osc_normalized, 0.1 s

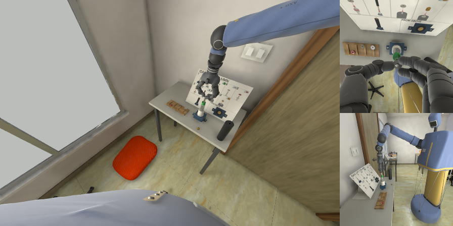R 777 -29 220, 0 0 -100, -38 -92 1, 7, tips 0 -16 158, 15 14 160, -15 14 160. Base. Camera 133 20 717, 64 20 -74, 30 -95 0

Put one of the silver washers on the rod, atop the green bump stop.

[-0.001, 0.000, -0.017, 0.000, 0.000, 0.000, 0.95, 0.000, 0.000, 0.000, 0.000, 0.000, 0.000, 0.000, 0.000, 0.000, 0.000, 0.000, 0.000]
